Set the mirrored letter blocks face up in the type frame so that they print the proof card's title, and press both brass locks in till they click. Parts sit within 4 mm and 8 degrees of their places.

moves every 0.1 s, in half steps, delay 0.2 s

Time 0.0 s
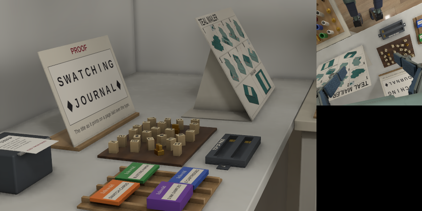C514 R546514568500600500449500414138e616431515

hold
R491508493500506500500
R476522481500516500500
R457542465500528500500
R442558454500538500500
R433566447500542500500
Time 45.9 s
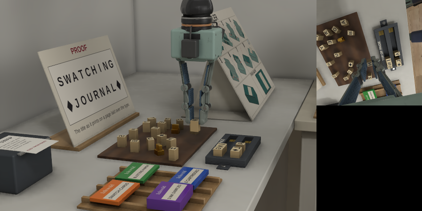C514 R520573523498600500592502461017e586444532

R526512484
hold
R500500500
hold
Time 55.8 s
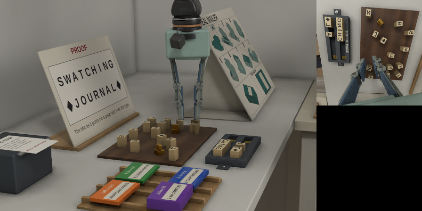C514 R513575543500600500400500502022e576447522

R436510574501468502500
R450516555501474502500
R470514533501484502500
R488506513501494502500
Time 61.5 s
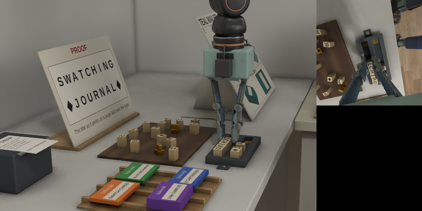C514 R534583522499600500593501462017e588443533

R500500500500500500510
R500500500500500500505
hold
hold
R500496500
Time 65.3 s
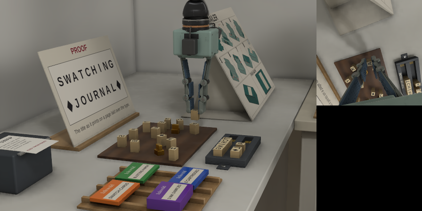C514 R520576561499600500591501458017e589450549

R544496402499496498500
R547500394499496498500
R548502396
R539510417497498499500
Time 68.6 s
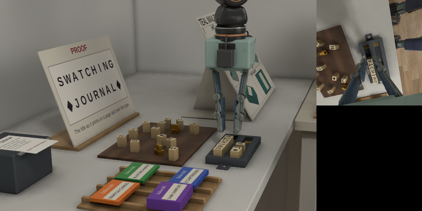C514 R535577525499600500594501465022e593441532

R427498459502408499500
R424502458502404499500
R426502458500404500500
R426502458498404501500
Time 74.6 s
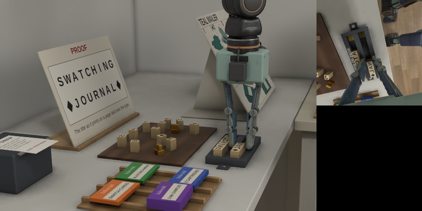C514 R540583512499600500592501462022e589441527

R499462503
R489464517500506500500
R478474536500512500500
R463486559499516498500
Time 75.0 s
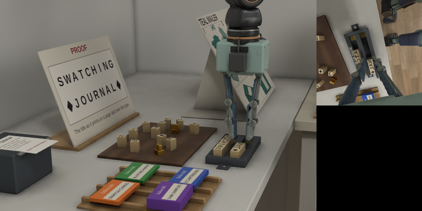C514 R540577513499600500592501461022e593439526

R452494576500522500500
R446500583500524500500
R448500582500524500500
R448502582502524499500e476528543
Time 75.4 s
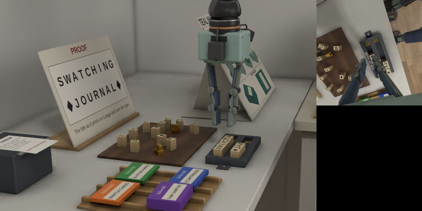C514 R531574527499600500586501448022e593440531

R450506581503524501500e473530542
R457514568501520502500e474526532
R472518545501514502500e477522519
R485514523
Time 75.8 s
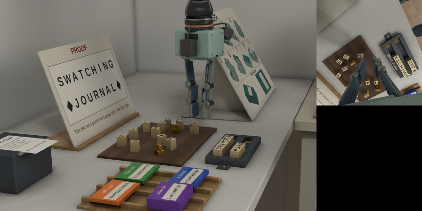C514 R520575545500600500575500434022e587447540

hold
hold
hold
R498508501
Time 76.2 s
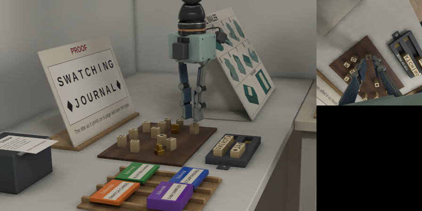C514 R517578549499600500572500431022e584450544

R497516499
R499522498
R500522500
R500516500
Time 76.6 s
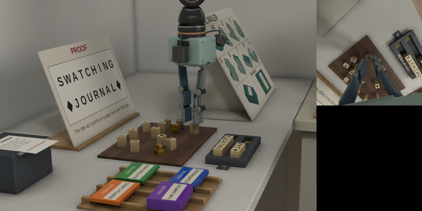C514 R517580549499600500572501431022e583451544

R500506500500500500489
hold
R500500500
hold
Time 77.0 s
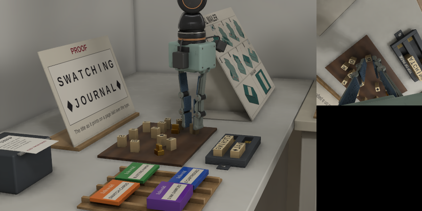C514 R517583549499600500572501431018e581452545

R500498500
R500488500
R500474500
R500466500
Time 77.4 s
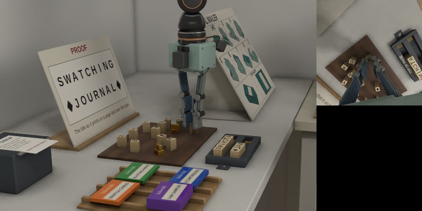C514 R517582549499600500572501431017e581452544

R499464498500504500500
R505472492500520500500
R513484484500538500500
R520488473500562500500
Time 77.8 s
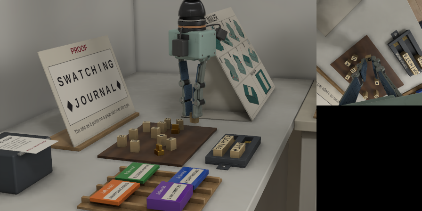C514 R517575549499600500570501428017e585449542

R525490465499582498500
R528494461499590498500
R529498463500590500500
R529500463500590500500
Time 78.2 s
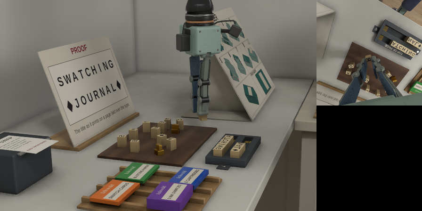C514 R522573543499600501526501403017e587444535

R528500461499590498500
R526500462499592498500
R527500464499590498500
R529500463500590500500
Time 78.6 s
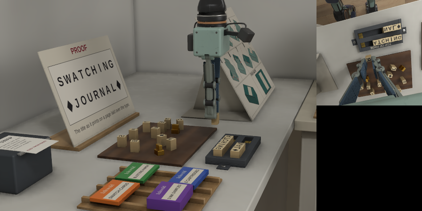C514 R528573534500600500458500409017e589440525

R528500461500590500500
R528500461500590500500
R529502463500590500500
R529506463500592500500
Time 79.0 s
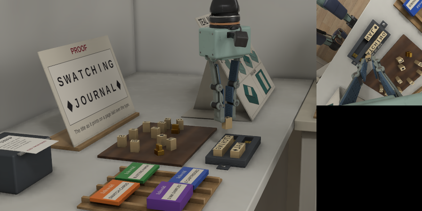C514 R534573526500600500410500457017e592438518

R527508464500588500500
R521510471500570500500
R516510479499550498500
R506506489497528499500
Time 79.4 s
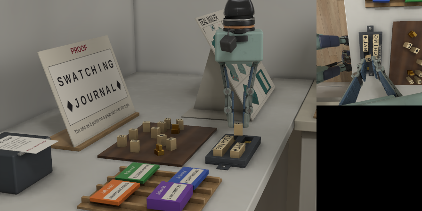C514 R540574518500600500402500521017e595436511

R501502497
hold
hold
R500506500
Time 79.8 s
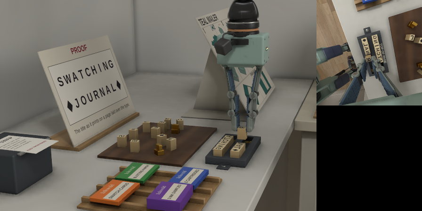C514 R541575516501600499408501538017e595436510

R498514501
R498520501503500501500
R500522500
R502520499
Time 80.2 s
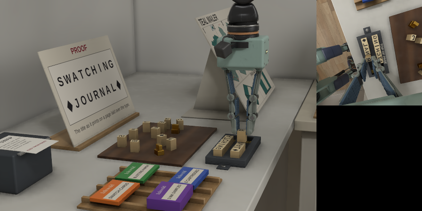C514 R541577516500600499408501538017e594436510

R501518497
R499516498
R499512498
R499508498
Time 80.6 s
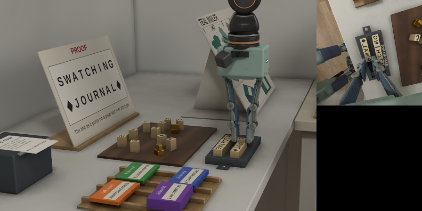C514 R541582516500600500408500538017e590438510

hold
hold
R500500500500500500510
R500500500500500500505
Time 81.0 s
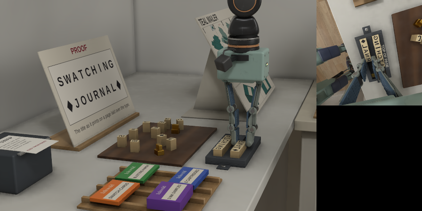C514 R541583516500600500408500538017e588439510

hold
hold
R500490500
R500468500
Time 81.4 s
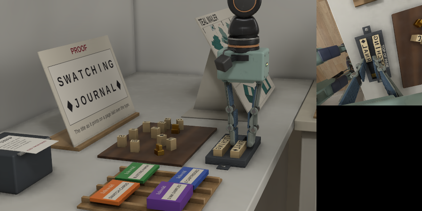C514 R541583516500600500408500538022e588439510

R488460507
R467466521500502500500
R440480540499504498500
R416492556499506498500
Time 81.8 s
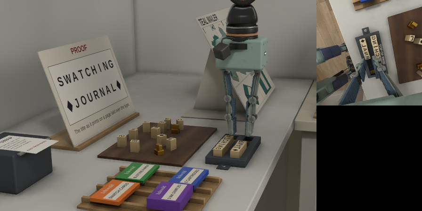C514 R539576517500600500408500538022e593437510

R403498565500506500500e436534535
R399500566501506502500
R396500570501508502500
R397504567501508502500
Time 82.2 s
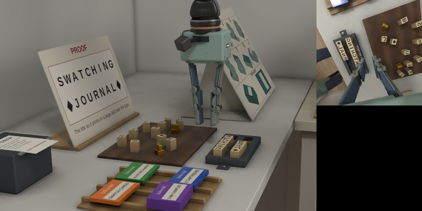C514 R521574529501600500409501542022e583441515

R409510558501506502500
R430518546501504502500
R458516529
R483508511
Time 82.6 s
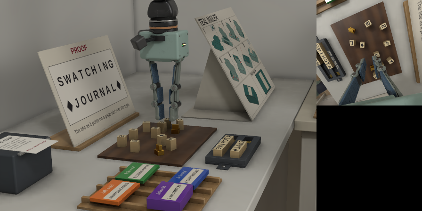C514 R500576543501600499412501547022e569452522

hold
hold
hold
R500508500
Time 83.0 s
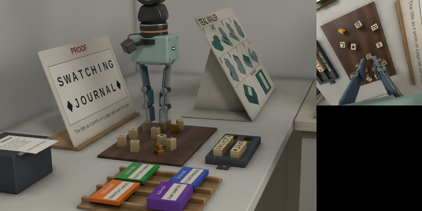C514 R496578546500600500412501547022e565457524

R498516501
R498522501
R500522500
R502516499
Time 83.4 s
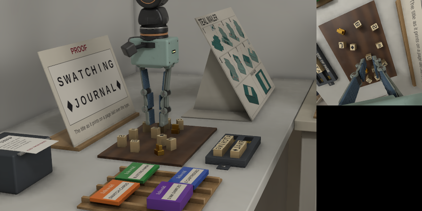C514 R496580546500600500412500547022e564457524

R500508500500500500489
hold
hold
hold
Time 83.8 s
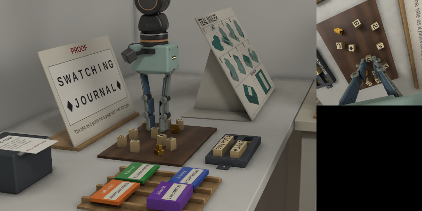C514 R496583546500600500412500547018e563459524

R500498500
R500486500
R500474500
R500466500
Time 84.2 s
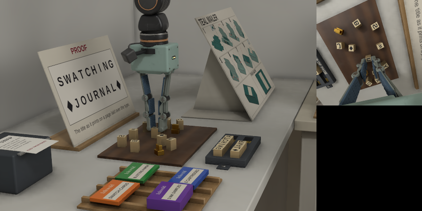C514 R496583546500600500412500547017e563459524

R504464499
R523468487
R548478473500498500500
R574488459500496500500
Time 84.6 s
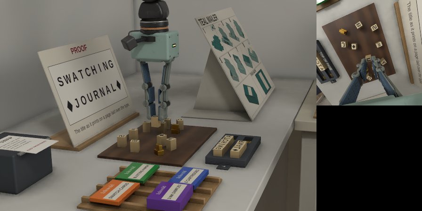C514 R497575545500600500412500547017e565456523

R595494447499494498500
R604498441499492498500
R606500442499492498500
R608502442499494498500
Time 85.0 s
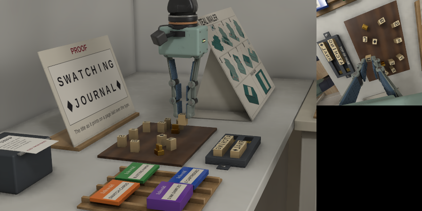C514 R515573535499600500410499544017e577446518

R603504444499494498500
R583510453499494496500
R557514470
R530512484
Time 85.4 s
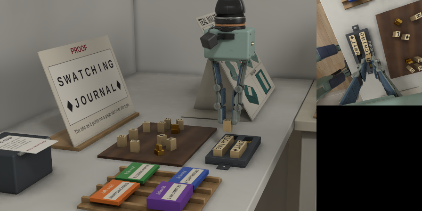C514 R537573522499600500408499539017e593437512

hold
hold
hold
R499506498
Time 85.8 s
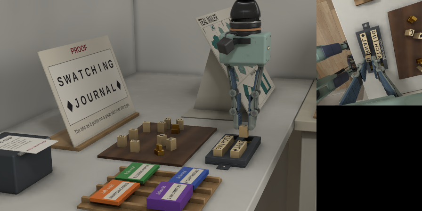C514 R543575519501600500408501538017e596436511

R499514498
R498520501
R500524500
R500522500501498502500
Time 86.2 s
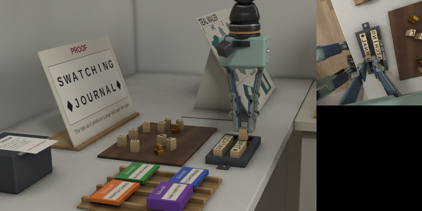C514 R543577519501600500408501538017e594436511

R499518498
R499514498
R499512498
hold
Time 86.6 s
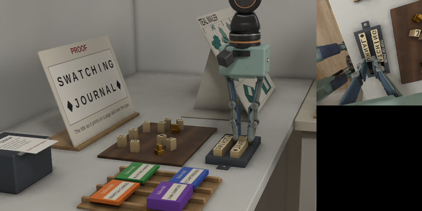C514 R543582519500600500407500538017e590438511

hold
hold
R500500500500500500510
R500500500500500500505
hold
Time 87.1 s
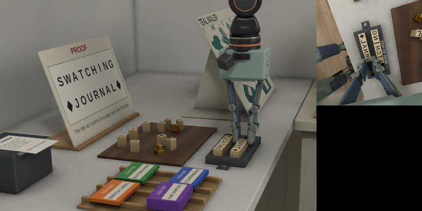C514 R542583519500600500407500538017e589438511

hold
R500490500
R500470500
R491460510500508500500
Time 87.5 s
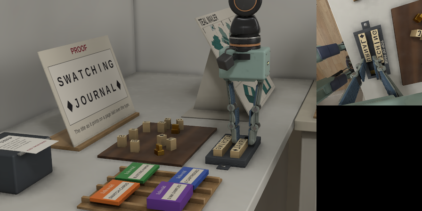C514 R542583519500600500407500538022e589438511

R477466530500522500500
R459480554499538498500
R442490578499554498500
R434498590500564500500e449526530
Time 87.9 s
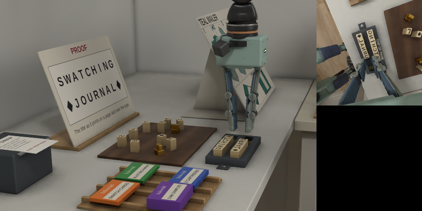C514 R540576522500600500410500545022e594436511

R431500595501568502500
R429502595501566502500
R431502593500564500500
R438508584502560499500
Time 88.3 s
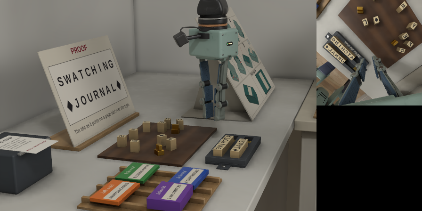C514 R527575541500600499440501580022e583442517

R453518563503544501500
R470518539503528503500
R487508516501512502500
hold
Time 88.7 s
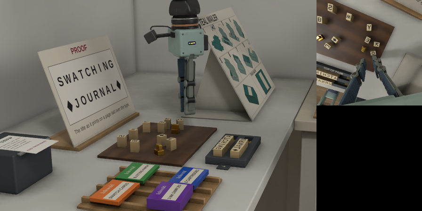C514 R514577559501600499479501598022e571451523

hold
hold
R500510500
R500518500
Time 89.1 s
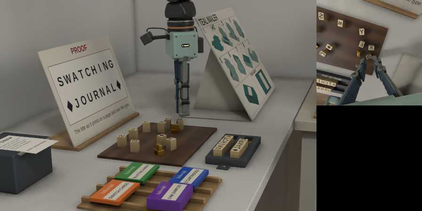C514 R512578561500600499484501599022e569452524

R500522500
R500522500
R500516500
R500508500501500502489
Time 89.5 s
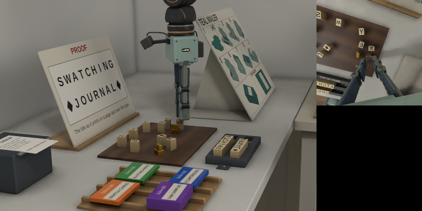C514 R512581561500600499484501599022e568454524

hold
R500500500500500500500
hold
R500498500
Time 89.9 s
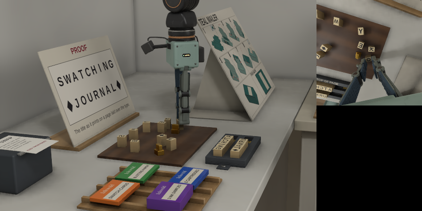C514 R512583561499600500484500599017e567454525

R500486500
R500474500
R500466500
R503464497500498500500
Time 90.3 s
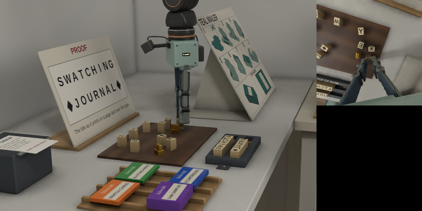C514 R512582561500600499484501599017e568454524

R514468482500486500500
R533476462499470498500
R552488440499454498500
R565496424500442500500
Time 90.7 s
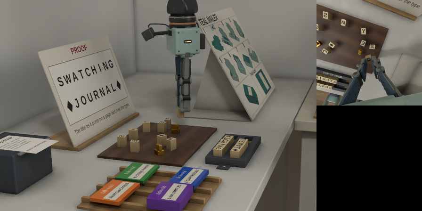C514 R513575559499600499479500598017e572450522

R573498416500436500500
R574500414499434498500
R574502414499432498500
R570504420499436498500
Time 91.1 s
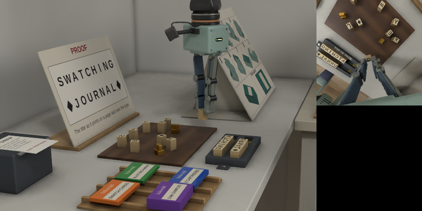C514 R527573543499600500442499581017e584441517

R556510434499450498500
R540516453499464498500
R521512477499482498500
R506504493497494499500
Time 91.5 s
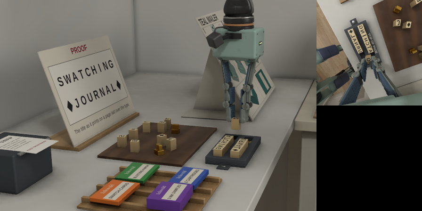C514 R541574526499600501411499546017e596436512

hold
hold
R500506500
R500512500
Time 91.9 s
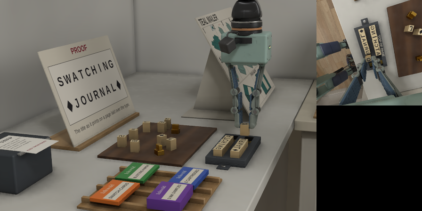C514 R544575523500600500407500538017e596435512

R500518500
R500522500
R499522498
R499518498
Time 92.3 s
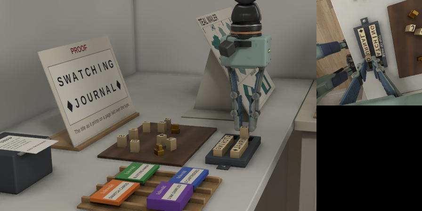C514 R544578523500600499408500538017e594436512

R499514498
R499512498
hold
hold
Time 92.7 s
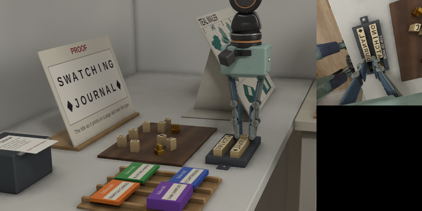C514 R544582522500600499408500538017e590438513

R500500500
hold
R500500500500500500510
R500500500500500500505
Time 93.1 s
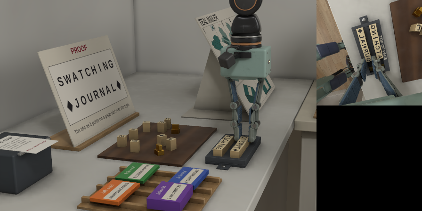C514 R544583522500600500408500538017e589438513

hold
hold
R500498500
R500480500
R497462499500498500500
